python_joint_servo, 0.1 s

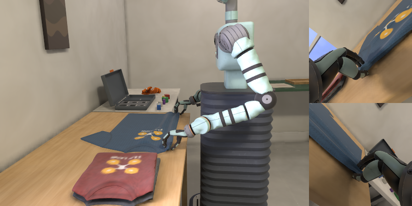R joints -28 21 -8 103 1 -11 23, 307 -315 21, 42 0 -91, 91 0 42, 21, tips 13 22 105, 17 56 105, 4 56 105. L joints -28 18 -7 103 7 -11 14, 308 307 20, 42 0 -91, -91 0 -42, 21, tips 13 -22 105, 18 -56 105, 4 -56 105. Torso joints 356. Base. Camera 169 1519 517, 16 -96 -22, -99 -16 -3
right.servo_j([-0.492, 0.359, -0.134, 1.795, 0.014, -0.199, 0.406])
right.gripper.move(0.021)
right.move_thumb(0.013, 0.022, 0.105)
right.move_index(0.017, 0.056, 0.105)
right.move_middle(0.004, 0.056, 0.105)
left.servo_j([-0.494, 0.311, -0.118, 1.793, 0.130, -0.192, 0.244])
left.gripper.move(0.021)
left.move_thumb(0.013, -0.022, 0.105)
left.move_index(0.018, -0.056, 0.105)
left.move_middle(0.004, -0.056, 0.105)
torso.move(0.356)
base.move(0.000, 0.000, 0.000)

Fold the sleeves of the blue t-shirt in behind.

right.servo_j([-0.499, 0.360, -0.134, 1.800, 0.014, -0.195, 0.406])
right.gripper.move(0.029)
right.move_thumb(0.013, 0.019, 0.105)
right.move_index(0.017, 0.060, 0.105)
right.move_middle(0.004, 0.060, 0.105)
left.servo_j([-0.500, 0.315, -0.118, 1.799, 0.132, -0.192, 0.245])
left.gripper.move(0.029)
left.move_thumb(0.013, -0.019, 0.105)
left.move_index(0.018, -0.060, 0.105)
left.move_middle(0.004, -0.060, 0.105)
